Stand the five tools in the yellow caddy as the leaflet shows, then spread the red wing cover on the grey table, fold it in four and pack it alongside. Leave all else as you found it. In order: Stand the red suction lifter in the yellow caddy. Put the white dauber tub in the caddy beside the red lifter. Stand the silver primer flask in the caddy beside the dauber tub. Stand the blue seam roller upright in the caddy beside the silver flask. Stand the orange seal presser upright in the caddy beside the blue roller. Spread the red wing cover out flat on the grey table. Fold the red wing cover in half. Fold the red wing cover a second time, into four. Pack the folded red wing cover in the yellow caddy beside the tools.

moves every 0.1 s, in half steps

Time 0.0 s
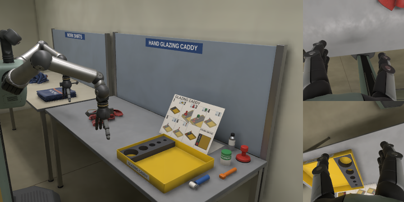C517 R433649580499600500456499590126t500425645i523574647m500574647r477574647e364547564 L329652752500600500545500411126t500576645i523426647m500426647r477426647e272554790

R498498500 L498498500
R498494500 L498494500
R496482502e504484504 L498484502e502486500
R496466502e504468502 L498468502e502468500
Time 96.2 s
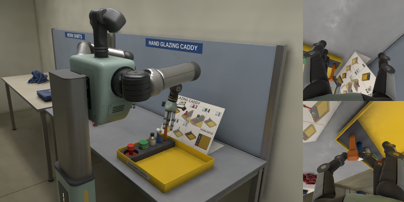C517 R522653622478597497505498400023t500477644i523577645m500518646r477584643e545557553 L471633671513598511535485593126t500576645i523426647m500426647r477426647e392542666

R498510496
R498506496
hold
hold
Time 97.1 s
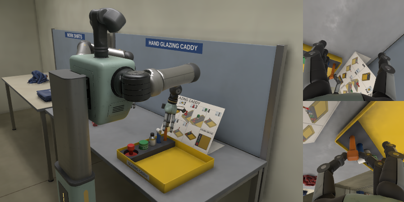C517 R522656622478597497505498400023t500477644i523577645m500518646r477584643e545559554 L471633671513598511535485593126t500576645i523426647m500426647r477426647e392542666

R498520496
R500520496
R500514498
R498508498t500519493m500470485r500504498
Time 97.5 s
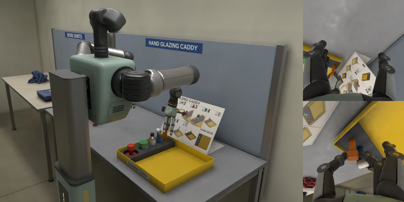C517 R522660622478597497505498400023t500477644i523577645m500518646r477584643e544562554 L471633671513598511535485593126t500576645i523426647m500426647r477426647e392542666

Rt500507498m500489496r500501499
Rt500499500m500500501r500499500
Rm500501500r500499501
R500498496t500499500
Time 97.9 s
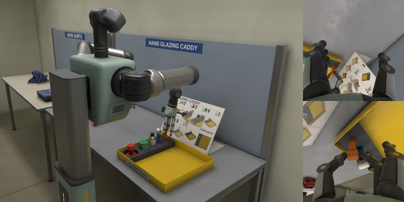C517 R522661622478597497505498400027t500475645i523577645m500520647r477584643e544562554 L471633671513598511535485593126t500576645i523426647m500426647r477426647e392542666

Rm500500499
Rt500497500i500505498m500503500r500502499
Rt500492500i500511494m500509500r500508495
Rt500490500i500514492m500512500r500509494
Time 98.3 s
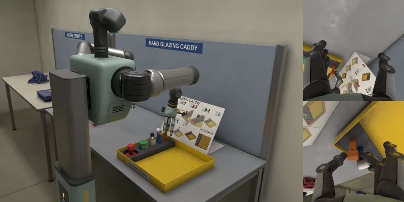C517 R522661622478597497505498400033t500473645i523581644m500523646r477587641e544562554 L471633671513598511535485593126t500576645i523426647m500426647r477426647e392542666

Rt500493500i500514492m500508500r500512491
Rt500498500i500512492
Ri500511492r500505496
Ri500506495r500504497
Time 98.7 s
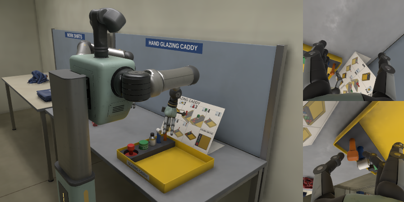C517 R522661622478597497505498400046t500467645i523596635m500531646r477596635e544562554 L471633671513598511535485593126t500576645i523426647m500426647r477426647e392542666

Ri500504497r500504497
Ri500504496
Rr500504496
hold
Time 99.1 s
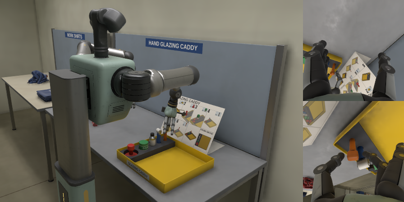C517 R522661622478597497505498400046t500467645i523600631m500531646r477598633e544562554 L471633671513598511535485593126t500576645i523426647m500426647r477426647e392542666

Rr500504496
R498496496i500501499r500504496
R498486496r500507494
R500470498
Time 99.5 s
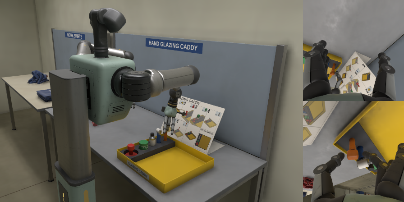C517 R522660622478597497505498400046t500467645i523602629m500531646r477598633e544562554 L471633671513598511535485593126t500576645i523426647m500426647r477426647e392542666

R500450498r500504496
R498438496
R498446496
R500462496
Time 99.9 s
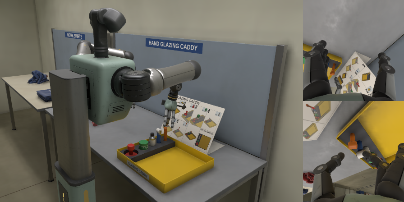C517 R522650622478597497505498400046t500467645i523602629m500531646r477602630e545555553 L471633671513598511535485593126t500576645i523426647m500426647r477426647e392542666

R500480496
hold
hold
hold
hold
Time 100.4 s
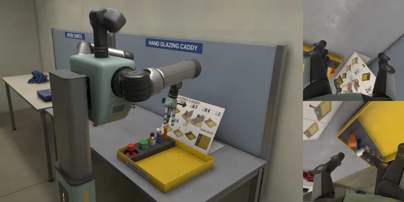C517 R522647622478597497505498400046t500467645i523602629m500531646r477602629e545554553 L471633671513598511535485593126t500576645i523426647m500426647r477426647e392542666

hold
Li500495498r500495498
Li500487494r500487494
Li500477487r500477487
hold
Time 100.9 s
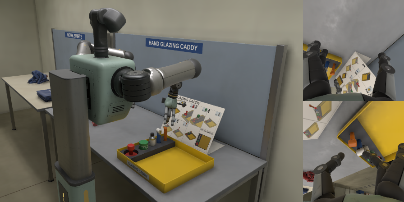C517 R522647622478597497505498400046t500467645i523602629m500531646r477602629e545554553 L471633671513598511535485593126t500576645i523411639m500426647r477411639e392542666

Li500484489r500484489
Li500490492r500490492
hold
hold
hold
